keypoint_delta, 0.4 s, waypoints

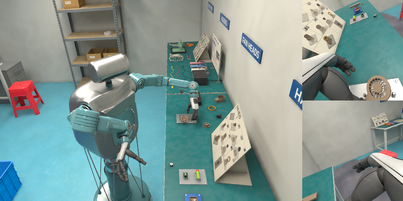R -126 790 747, 63 58 -51, -66 6 -75, 96, tips 15 -12 123, 21 106 124, 4 106 125. L 228 979 1445, -28 96 5, -33 -14 93, 71, tips 15 -4 125, 24 -91 126, 6 -90 125. Base. Camera 1045, -3 50 87, 100 7 0

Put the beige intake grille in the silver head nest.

R500500500 L460527507499500494495498502t500500500i500501500m500500500 B500500500
